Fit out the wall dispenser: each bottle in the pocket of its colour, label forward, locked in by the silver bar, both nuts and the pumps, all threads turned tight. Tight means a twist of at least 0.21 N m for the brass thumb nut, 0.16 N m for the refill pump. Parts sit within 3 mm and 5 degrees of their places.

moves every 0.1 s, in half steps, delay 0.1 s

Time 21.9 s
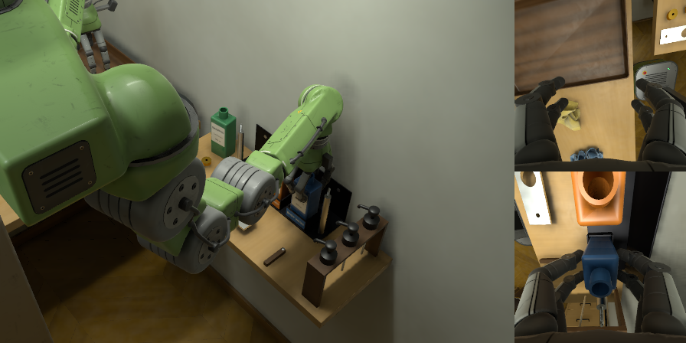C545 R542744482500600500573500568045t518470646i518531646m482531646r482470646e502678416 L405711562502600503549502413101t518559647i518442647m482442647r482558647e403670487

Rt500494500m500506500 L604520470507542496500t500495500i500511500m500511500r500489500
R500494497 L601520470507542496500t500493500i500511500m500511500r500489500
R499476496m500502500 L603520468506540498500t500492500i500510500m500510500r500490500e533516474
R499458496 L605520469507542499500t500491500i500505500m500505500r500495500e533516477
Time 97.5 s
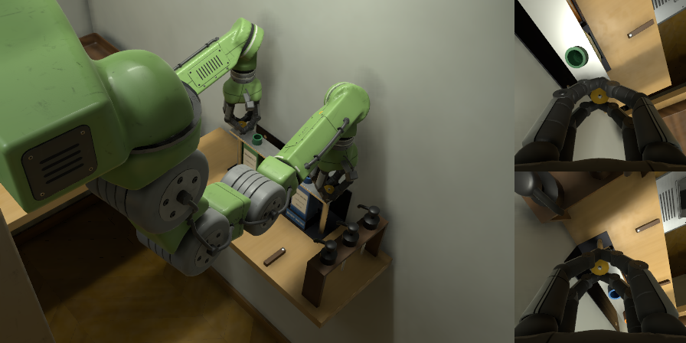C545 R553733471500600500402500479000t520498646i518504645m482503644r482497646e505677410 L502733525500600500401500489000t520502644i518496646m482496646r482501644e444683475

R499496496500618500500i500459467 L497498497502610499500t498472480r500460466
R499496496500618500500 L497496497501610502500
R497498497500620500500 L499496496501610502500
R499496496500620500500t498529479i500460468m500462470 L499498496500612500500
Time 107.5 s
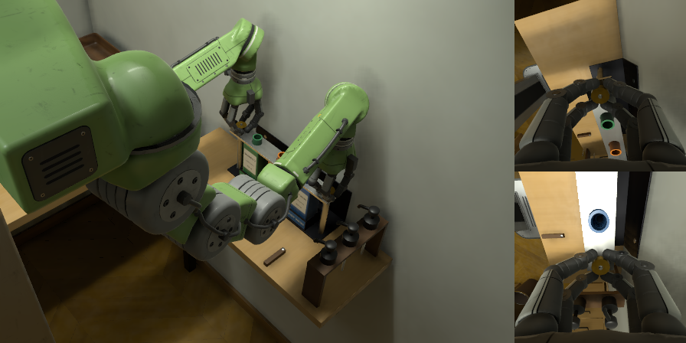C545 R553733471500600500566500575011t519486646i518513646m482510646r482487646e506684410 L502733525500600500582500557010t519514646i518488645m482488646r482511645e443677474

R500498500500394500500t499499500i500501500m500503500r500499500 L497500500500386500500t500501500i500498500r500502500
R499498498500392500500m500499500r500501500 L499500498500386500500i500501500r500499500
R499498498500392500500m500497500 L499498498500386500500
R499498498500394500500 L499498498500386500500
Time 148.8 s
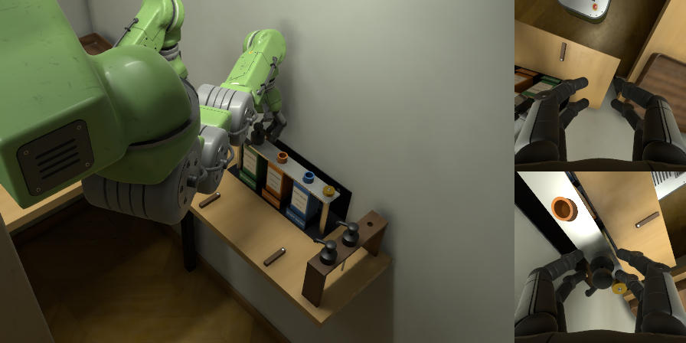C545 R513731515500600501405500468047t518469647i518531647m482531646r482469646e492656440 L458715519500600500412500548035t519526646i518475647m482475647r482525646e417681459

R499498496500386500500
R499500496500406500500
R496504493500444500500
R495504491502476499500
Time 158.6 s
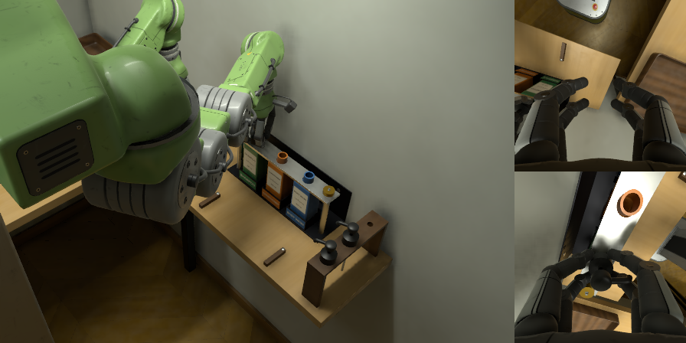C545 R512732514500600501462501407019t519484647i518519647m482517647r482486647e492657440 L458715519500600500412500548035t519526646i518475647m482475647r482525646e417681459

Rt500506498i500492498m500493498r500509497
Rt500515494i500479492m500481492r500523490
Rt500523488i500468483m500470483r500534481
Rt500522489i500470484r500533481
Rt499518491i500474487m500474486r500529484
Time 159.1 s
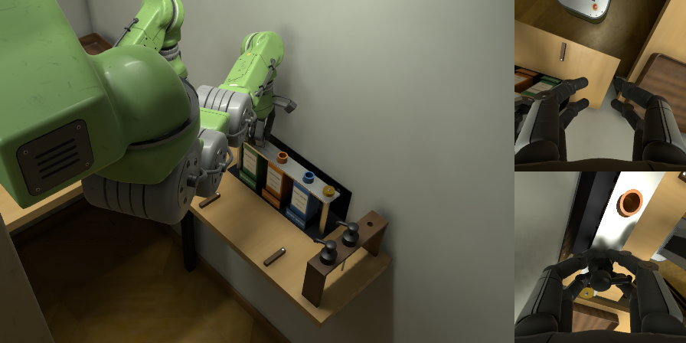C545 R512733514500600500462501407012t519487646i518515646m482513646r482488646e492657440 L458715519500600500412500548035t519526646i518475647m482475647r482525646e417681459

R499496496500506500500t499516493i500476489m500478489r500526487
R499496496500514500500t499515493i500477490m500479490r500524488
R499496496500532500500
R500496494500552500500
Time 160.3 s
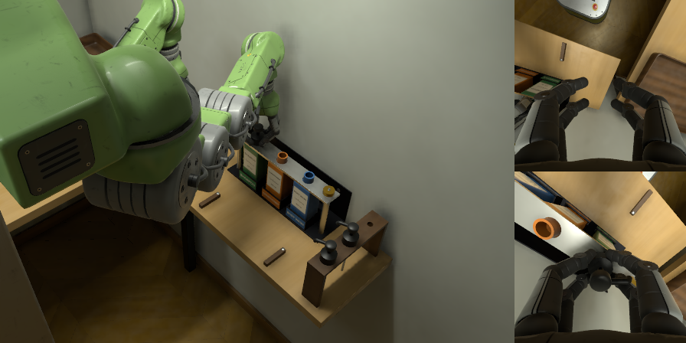C545 R512733514500600500403500524011t519487646i518515645m482512645r482489646e492659440 L458715519500600500412500548035t519526646i518475647m482475647r482525646e417681459

R496496495500612500500
R496496495501612502500
R496496495501612502500
R496496495501614502500
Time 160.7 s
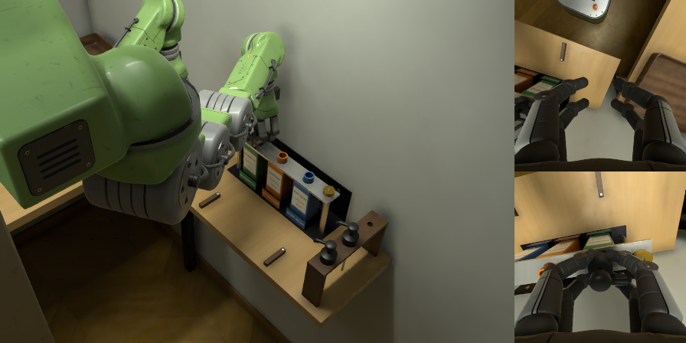C545 R513733514500600500453500588011t519487646i518515645m482512645r482490646e492659440 L458715519500600500412500548035t519526646i518475647m482475647r482525646e417681459

R495496497500614500500
R496496498500606500500
R496496498500566500500
hold
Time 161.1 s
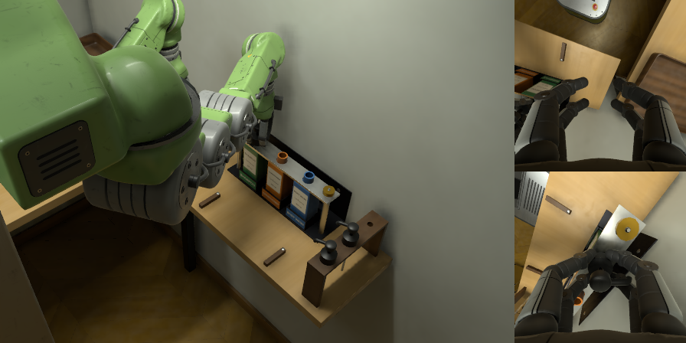C545 R513733514500600500532500595011t519487646i518515645m482512645r482490646e492659440 L458715519500600500412500548035t519526646i518475647m482475647r482525646e417681459

R497496497503504500500
hold
hold
R496496498500498500500t499517492i501475488m501477488r501525487
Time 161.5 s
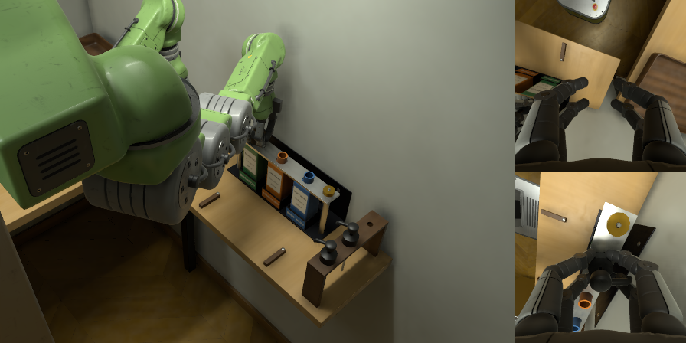C545 R513733514500600500543500590011t519488646i518515645m482512645r482490646e492660439 L458715519500600500412500548035t519526646i518475647m482475647r482525646e417681459

Rt500506498i500491497m500492497r500509497
Rt500499500i500501500m500501500r500499500
Rt500499500i500501500m500501500
Rt499498499i500501499m500501499r500499499
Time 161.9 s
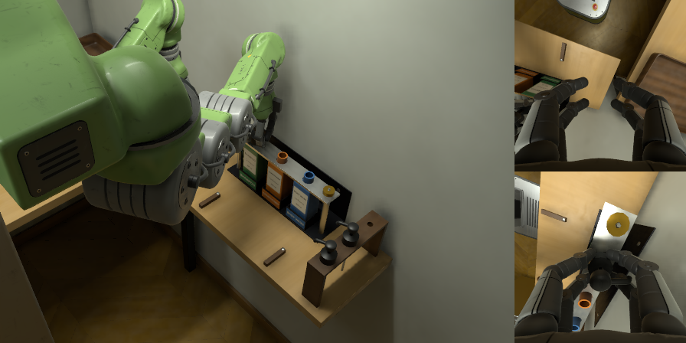C545 R513733514500600500543500590014t520486646i518516646m482513646r482488647e492660440 L458715519500600500412500548035t519526646i518475647m482475647r482525646e417681459

Rt499498499i500501499m500502499r500499499
Rt499494500i500505500m500506500r500494500
Rt499487501i500513501m500514501r500485500
Rt499482501i500515501m500518501r500479500
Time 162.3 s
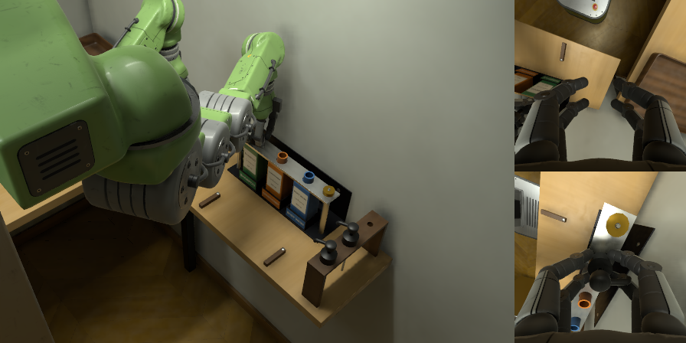C545 R512733514500600500543500590022t519481646i518519645m482517645r482483646e492660440 L458715519500600500412500548035t519526646i518475647m482475647r482525646e417681459

Rt500489501i500510501m500512501r500484500
Rt500496500i500504500r500494500
hold
R500498494500498500500r500502500
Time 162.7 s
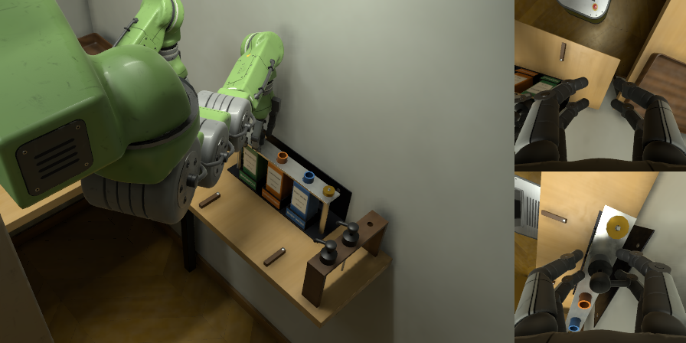C545 R512733514500600500542500591047t519468647i518531646m482531647r482467646e492660440 L458715519500600500412500548035t519526646i518475647m482475647r482525646e417681459

R505492496500492500500
R506486498500480500500r500501500
R503488497500444500500
R500494497500408500500
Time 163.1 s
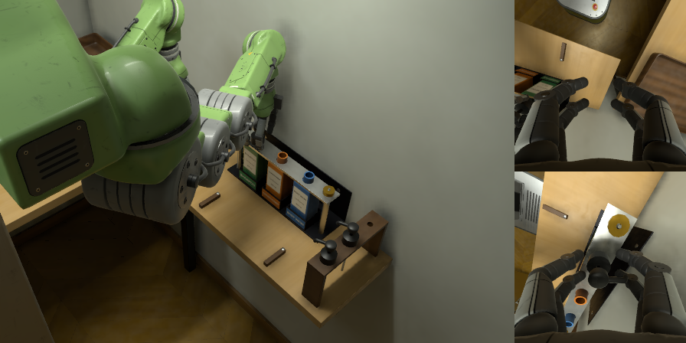C545 R513732515500600500531500595046t519469646i518531646m482531647r482468647e492659440 L458715519500600500412500548035t519526646i518475647m482475647r482525646e417681459

R500496497500392500500
R500496494500390500500
R499498493500388500500
R499498496500388500500
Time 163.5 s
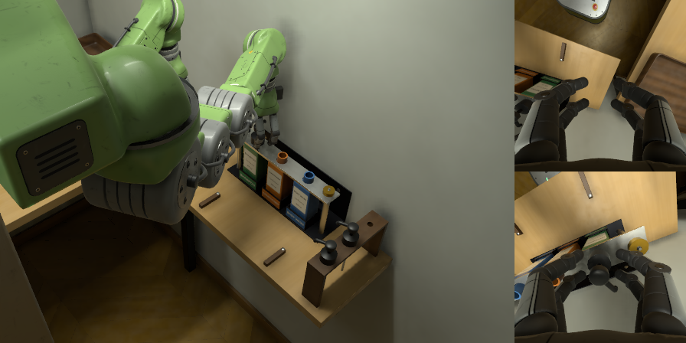C545 R513731515500600500454500589046t519469646i518531646m482531647r482469647e492658441 L458715519500600500412500548035t519526646i518475647m482475647r482525646e417681459

R499498496500388500500
R499498496502390499500
R499498496502390499500
R499498496500388500500
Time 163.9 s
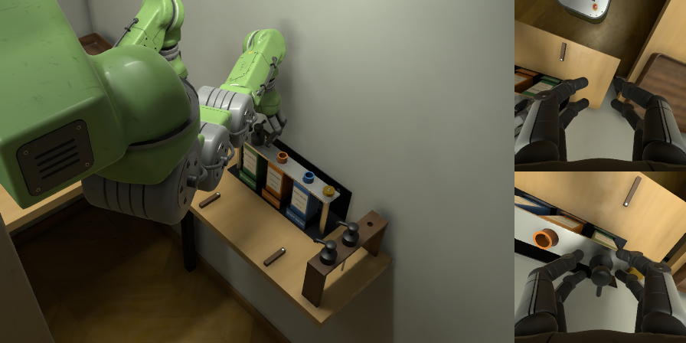C545 R513732515500600500403500526046t519469646i518531646m482531647r482469647e492657440 L458715519500600500412500548035t519526646i518475647m482475647r482525646e417681459

R499496496500388500500
R502496496500388500500
R500498494500388500500
R499498496502396499500
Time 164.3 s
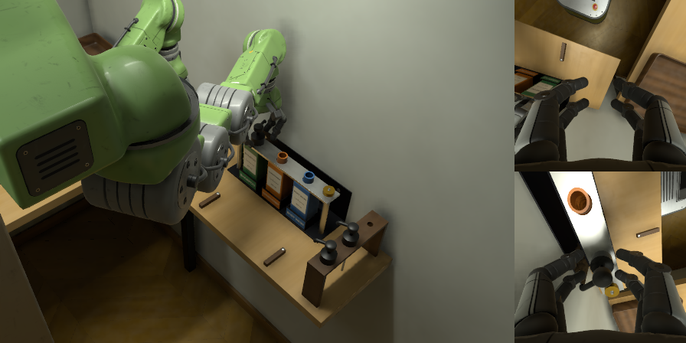C545 R513731515500600500416500446046t519469646i518531646m482531647r482469647e492656441 L458715519500600500412500548035t519526646i518475647m482475647r482525646e418681459

R496504493502428499500
R493506492500462500500
R495504491500486500500
hold
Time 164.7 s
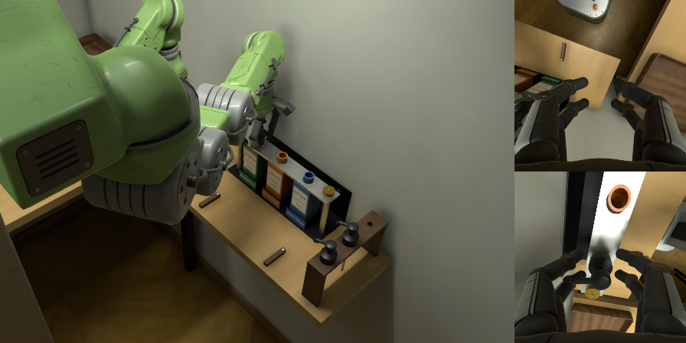C545 R512732514500600500449500414046t519469646i518531646m482531647r482469647e492656440 L458715519500600500412500548035t519526646i518475647m482475647r482525646e417681459

hold
hold
Rt500505500i500496500m500495500r500505500
hold
Rt500505500i500496500m500495500r500505500
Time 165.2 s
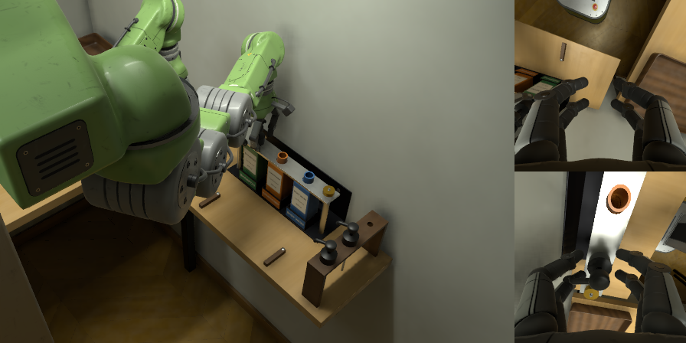C545 R512733514500600501449500414045t519470646i518530646m482530647r482469647e492657440 L458715519500600500412500548035t519526646i518475647m482475647r482525646e417681459

Rt500505500i500496500m500495500r500505500
Rt500505500i500496500m500495500r500505500
Rt500505500i500496500m500495500r500505500
Rt500505500i500496500m500495500r500505500
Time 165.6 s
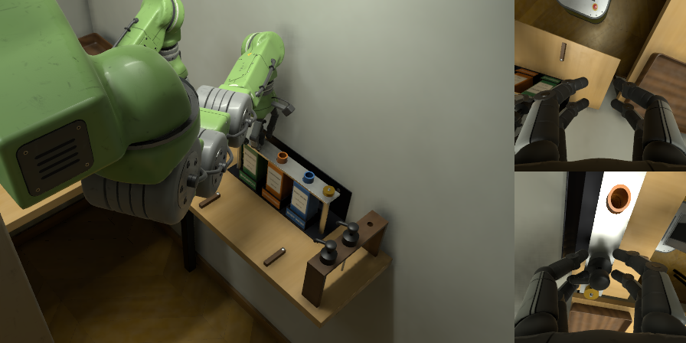C545 R512733514500600501448500414033t519477646i518525646m482524647r482476646e492657440 L458715519500600500412500548035t519526646i518475647m482475647r482525646e417681459

Rt500505500i500496500m500495500r500505500
Rt500504500i500496500m500495500r500505500
Rt500504500i500496500m500495500r500505500
Rt500505500i500496500m500495500r500505500
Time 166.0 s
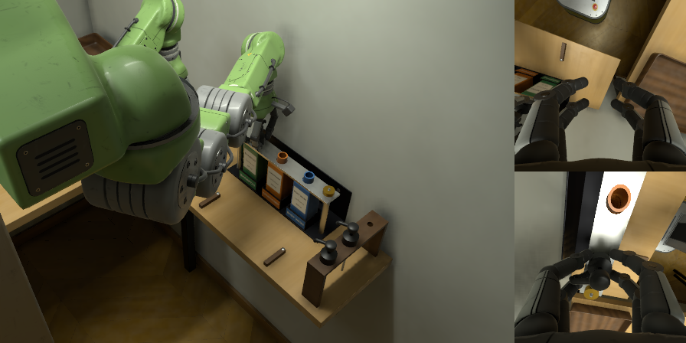C545 R512733514500600501448500414022t519482646i518521646m482518647r482481646e492657440 L458715519500600500412500548035t519526646i518475647m482475647r482525646e417681459

Rt500502500i500496500m500495500r500505500
R499498496t500499500i500496500m500499500r500505500
Ri500496501r500500499
Rt500507498i500494498m500491497r500507497
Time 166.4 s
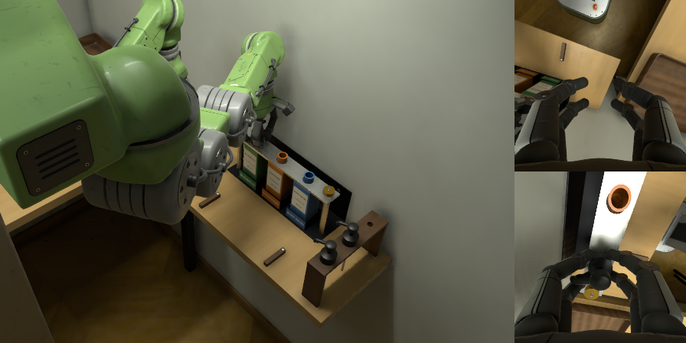C545 R512733514500600501448500414018t519483647i518517647m482516647r482485647e492657440 L458715519500600500412500548035t519526646i518475647m482475647r482525646e417681459

Rt500517493i500482491m500478490r500520490
Rt500524489i500472485m500469483r500531484
Rt500518492i500478489m500475488r500525488
R499496496500502500500r500523489
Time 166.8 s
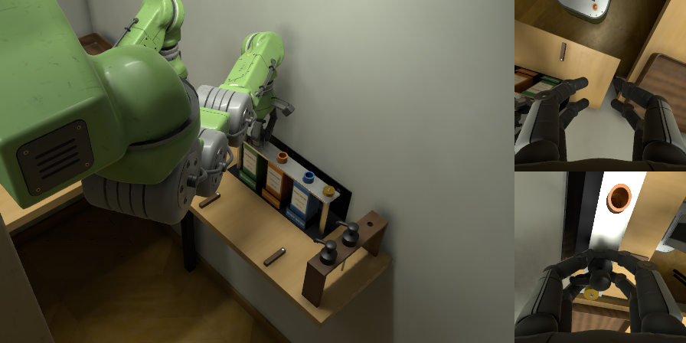C545 R512733514500600500449500414011t519487646i518514645m482513646r482488645e492657440 L458715519500600500412500548035t519526646i518475647m482475647r482525646e417681459

R499496496500508500500
R499496496500522500500
R499496496500540500500
R499496496500564500500
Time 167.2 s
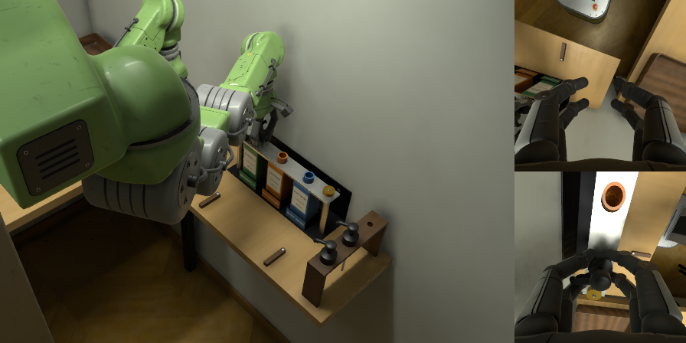C545 R512733514500600500439500421011t520487646i518514645m482513646r482488645e492656440 L458715519500600500412500548035t519526646i518475647m482475647r482525646e417681459

R499496496500588500500
R499496496500602500500
R499496496500606500500t499518491i500477488m500475487r500524488
R498496494500606500500t499520490i500474486m500472485r500527486
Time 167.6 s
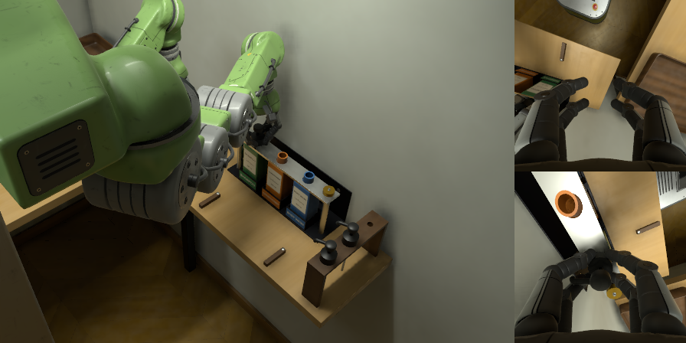C545 R512733514500600500403500475011t520487646i518514645m482513646r482488645e492657440 L458715519500600500412500548035t519526646i518475647m482475647r482525646e417681459

R498496494503606500500t499522488i500471484m500469482r500530483
R498496494501606502500t499523488i500469483m500468481r500531482
R498496494500606500500
R498496494500608500500t498523488
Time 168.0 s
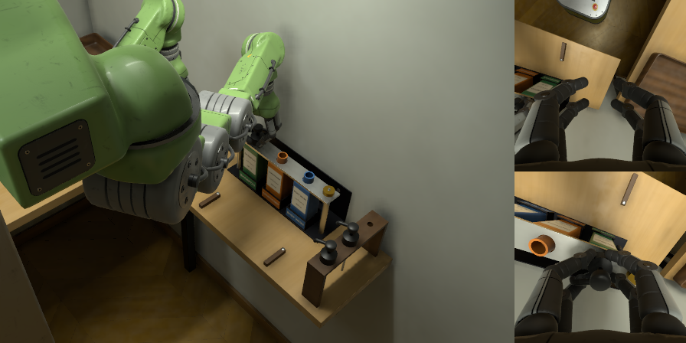C545 R512733514500600500414500551011t520487646i518514645m482512646r482488645e492659439 L458715519500600500412500548035t519526646i518475647m482475647r482525646e417681459

R498496494500608500500
R498496494501608502500
R496496495501606502500
R497496497501606502500
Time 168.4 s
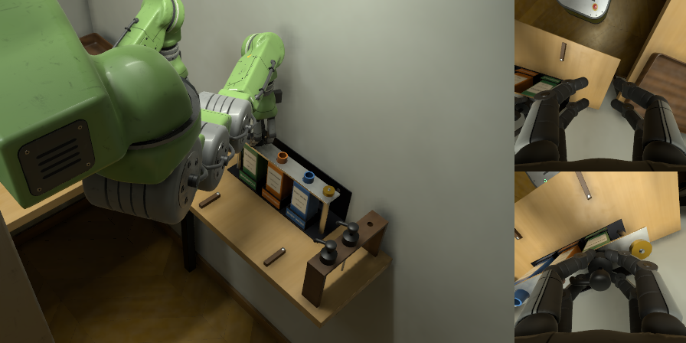C545 R512733514500600500476500597011t519487646i518514645m482512646r482488645e492660439 L458715519500600500412500548035t519526646i518475647m482475647r482525646e417681459

R497496497500606500500
R497496497500584500500
R497496497500542500500
hold
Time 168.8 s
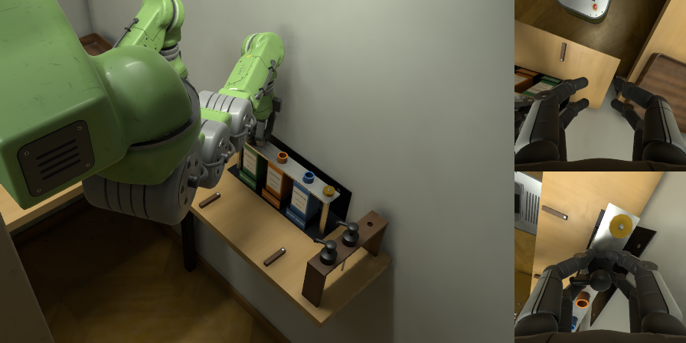C545 R512733514501600500541500591011t519487646i518514645m482512646r482488645e492660440 L458715519500600500412500548035t519526646i518475647m482475647r482525646e417681459

hold
Rt499518491i501476488m501475487r501524487
Rt500506498i500491497m500491497r500509497
Rt500499500i500501500m500501500r500499500
Rt500499500i500501500m500501500r500499500
Rt500499499i500502499m500501499r500499499
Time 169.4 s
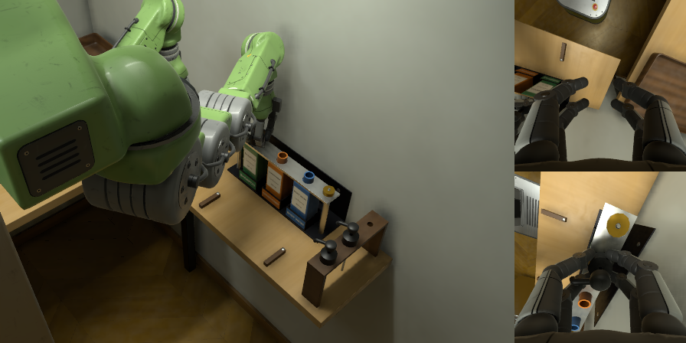C545 R512733514501600500542500591014t520485646i518515646m482514647r482486646e492659440 L458715519500600500412500548035t519526646i518475647m482475647r482525646e417681459

Rt500499499m500501499r500499499
Rt500495500i500506500m500506500r500494500
Rt499487500i500514501m500514500r500486500
Rt499484500i500516501m500518500r500481500
Rt499489500i500510501m500512500r500485500
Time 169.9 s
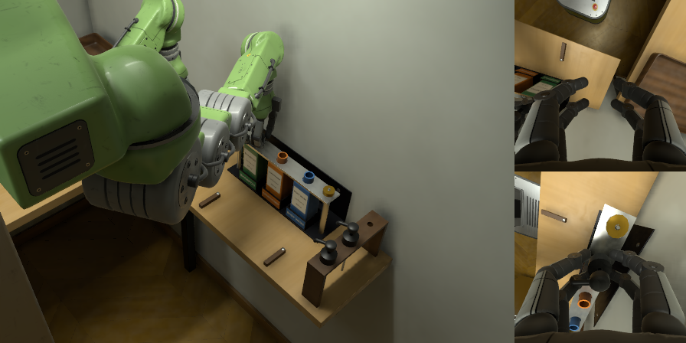C545 R512733514500600500542500591032t519476646i518524646m482523646r482478646e492659440 L458715519500600500412500548035t519526646i518475647m482475647r482525646e417681459

Rm500505500r500494500
Rt500500501r500500501
R500498494
R499492490500492500500
R498486486500478500500
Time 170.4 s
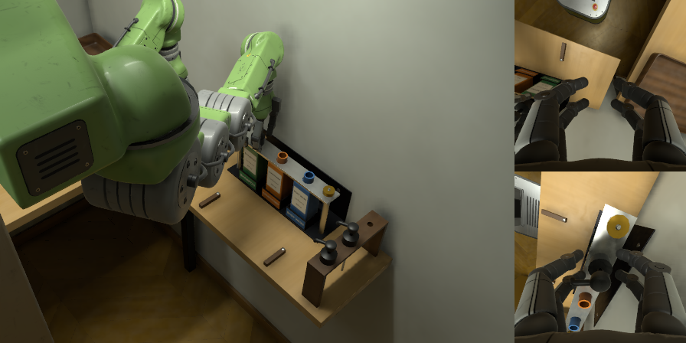C545 R512733514500600500542500591046t519469647i518531647m482531646r482468647e492659440 L458715519500600500412500548035t519526646i518475647m482475647r482525646e417681459

R499488487500440500500
R499494493500404500500
R502498496500386500500
R500498497500382500500
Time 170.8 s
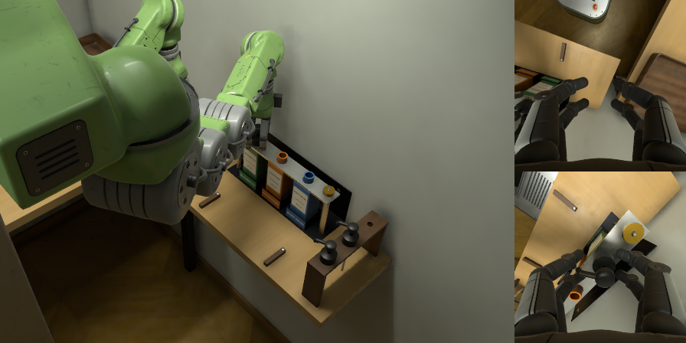C545 R512731513500600500501500600046t519469647i518531647m482531646r482469647e491662438 L458715519500600500412500548035t519526646i518475647m482475647r482525646e417681459

R500498497500382500500
R499498496500382500500
R499498496500382500500
R499498496500382500500
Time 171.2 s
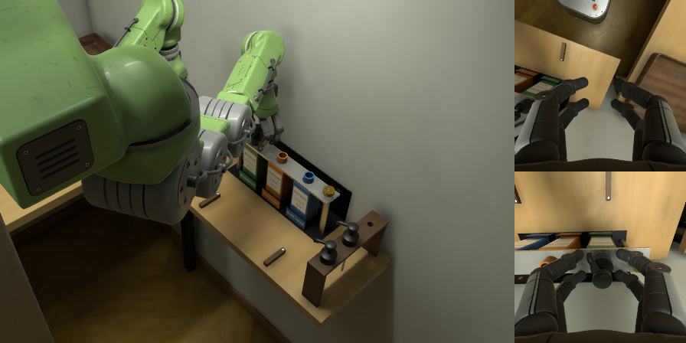C545 R512731513500600500424500565046t519469647i518531647m482531646r482469647e491661438 L458715519500600500412500548035t519526646i518475647m482475647r482525646e418681459

R499496496500382500500
R500498494500382500500
R500498494500382500500
R499498496502382499500
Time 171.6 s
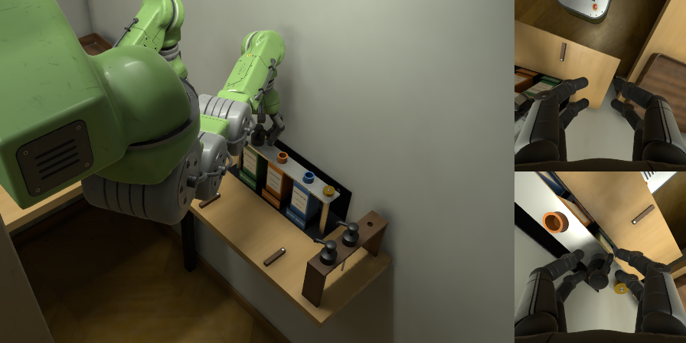C545 R512731513500600500401500483046t519469647i518531647m482531646r482469647e492660438 L458715519500600500412500548035t519526646i518475647m482475647r482525646e418681459

R499498496502382499500
R500498497500390500500
R501502502500424500500
R500506506500460500500
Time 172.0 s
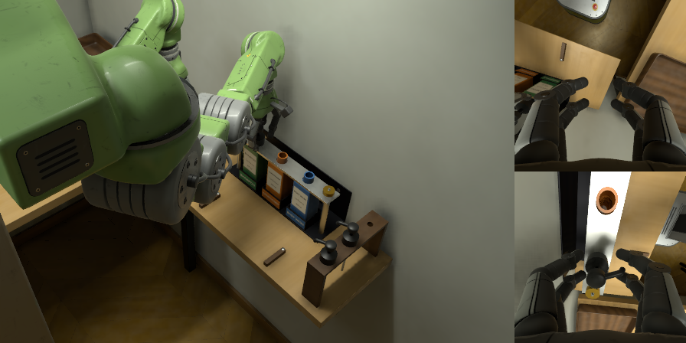C545 R512732513500600500448500415046t519469647i518531647m482531646r482469647e492659438 L458715519500600500412500548035t519526646i518475647m482475647r482525646e417681459

hold
R499498498502496499500
hold
R500498494
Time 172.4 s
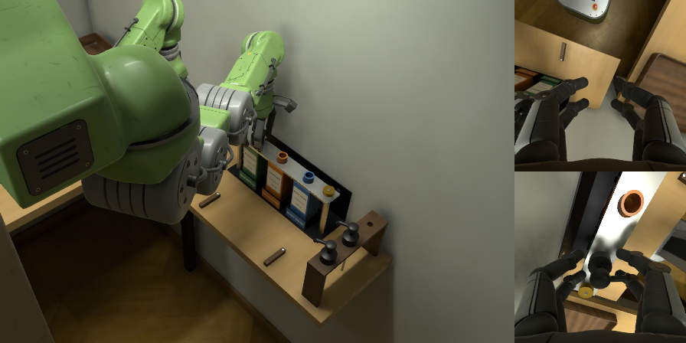C545 R512733514500600500464500407046t519469647i518531647m482531646r482469647e492657440 L458716519500600500412500548035t519526646i518475647m482475647r482525646e417681459

Rt500504500i500497500m500498500r500503500
Rt500506500i500495500m500496501r500505500
Rr500505500
Rt500506500i500495500m500495500r500505500
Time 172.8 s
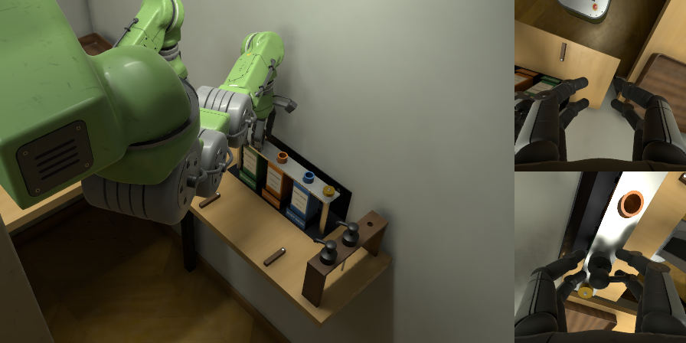C545 R512733514500600501464501407041t519472647i518529647m482530646r482471647e492657440 L458715519500600500412500548035t519526646i518475647m482475647r482525646e417681459

Rt500506500i500495500m500494500r500505500
Rt500506500i500495500m500494500r500505500
Rt500506500i500495500m500495500r500505500
Rt500506500i500495500m500494500r500505500
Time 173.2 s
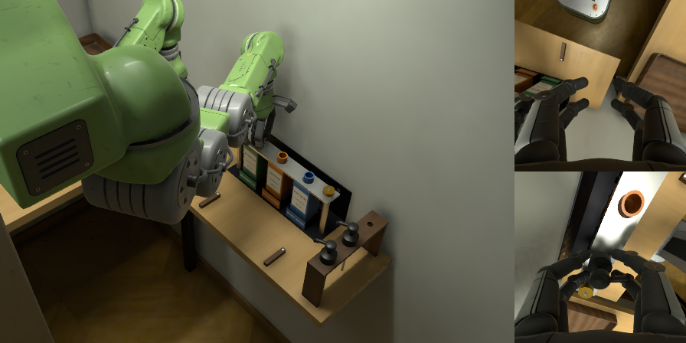C545 R512733514500600500464501407028t519480647i518523646m482524647r482477647e492657440 L458715519500600500412500548035t519526646i518475647m482475647r482525646e417681459

Rt500506500i500495500m500494500r500505500
Rt500506500i500495500m500494500r500505500
R499498496t500500499i500495500m500494500r500505500
Ri500495500m500494500r500505500
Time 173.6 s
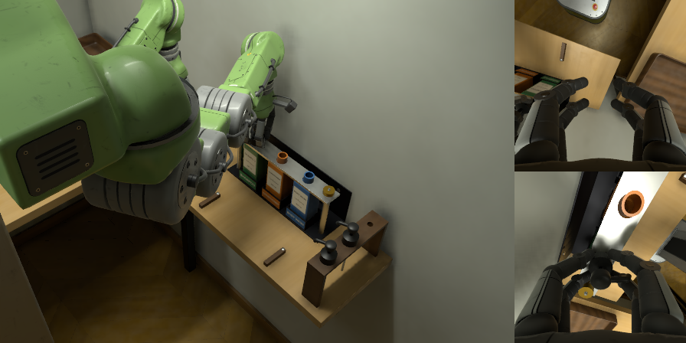C545 R512733514500600501464501407017t519485647i518518647m482517647r482482647e492657440 L458715519500600500412500548035t519526646i518475647m482475647r482525646e417681459

Ri500500499m500499499r500505500
Rt500507498i500494498m500493497r500507497
Rt500516494i500482492m500482491r500519491
Rt500520491i500474488m500474487r500525487
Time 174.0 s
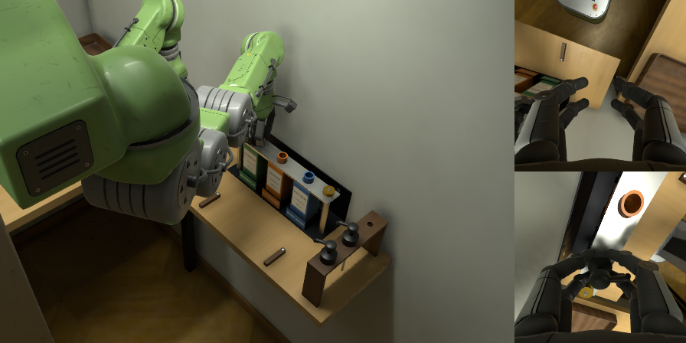C545 R512733514500600501464501407016t519484647i518516646m482515647r482485647e492657440 L458715519500600500412500548035t519526646i518475647m482475647r482525646e417681459

R499496496500502500500t499518492m500475488
R499496496500506500500
R499496496500516500500
R499496496500542500500t499519491i500474486m500473486r500526486
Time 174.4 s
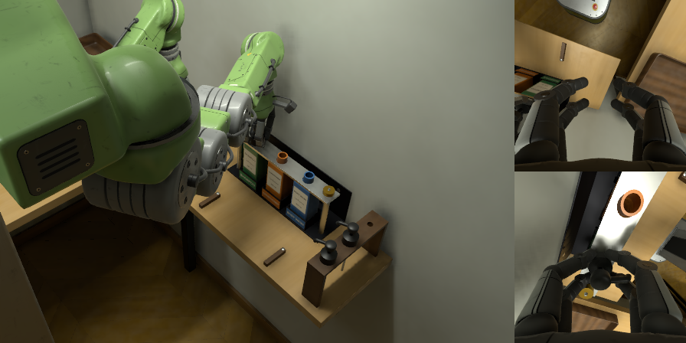C545 R512733514500600500463500407011t519487646i518514646m482513646r482487646e492657440 L458715519500600500412500548035t519526646i518475647m482475647r482525646e417681459

R499496496500566500500t499521489i500471484m500470484r500529484
R499496496501564502500t499524488i500468482m500467482r500531482
R499496496501546502500m500467481
R499496496500524500500
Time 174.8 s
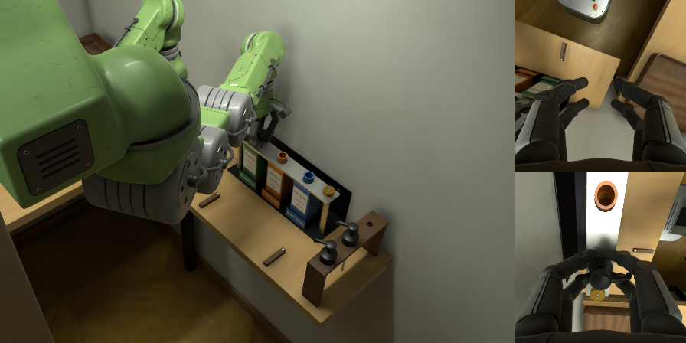C545 R512733514500600500431500428011t519487646i518514646m482513646r482488645e492657440 L458715519500600500412500548035t519526646i518475647m482475647r482525646e417681459

hold
hold
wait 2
Rt500512495i500483493m500482493r500516493
Rt500499500i500499500m500499500r500501500
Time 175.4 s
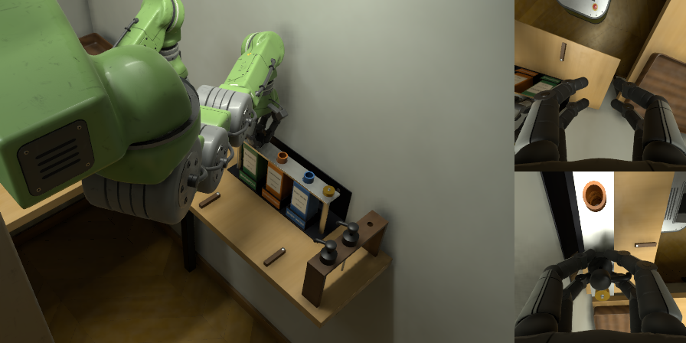C545 R512733514500600500424500435010t519487646i518513646m482513646r482488645e492657440 L458715519500600500412500548035t519526646i518475647m482475647r482525646e417681459

Ri500501500m500501500r500499500
Rt500499500i500501500m500501500r500499500
Rt500499499i500502499m500501499r500499499
Rt500498499i500503499m500502499r500498499
Rt499492500i500510500m500509500r500490500
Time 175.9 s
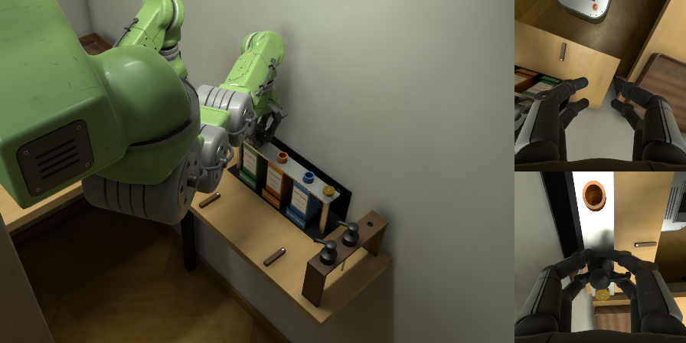C545 R512733514500600500424500435016t519484647i518516646m482516647r482486646e492657440 L458715519500600500412500548035t519526646i518475647m482475647r482525646e417681459

Rt499484500i500517500m500516500r500482500
Ri500516500r500482500
Rt500492500i500508500m500508500r500490500
Rt500499500r500497500
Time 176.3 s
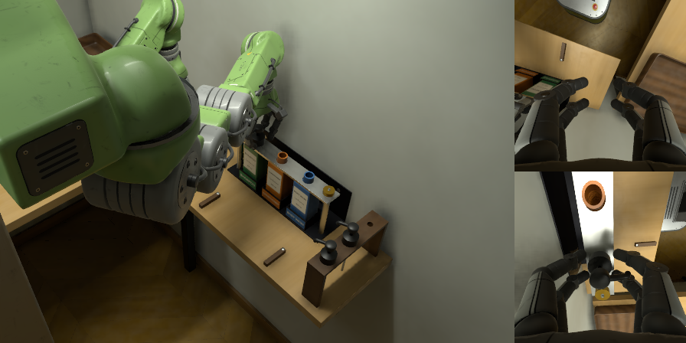C545 R512733514500600500424500435043t518470646i518529646m482528646r482471646e492657440 L458715519500600500412500548035t519526646i518475647m482475647r482525646e417681459

Ri500499501r500501501
R500486494
R499468496
R502454490500502500500
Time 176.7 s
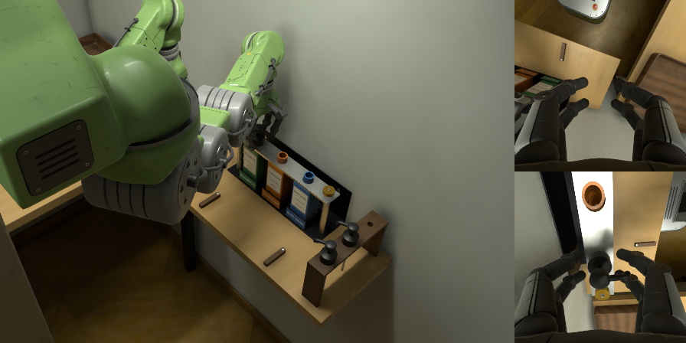C545 R512732514500600500424500435047t518469646i518532646m482531646r482468647e492657440 L458715519500600500412500548035t519526646i518475647m482475647r482525646e417681459

R507444483500506500500
R519448464500514500500
R538456440500524500500
R552468417500532500500e519530443
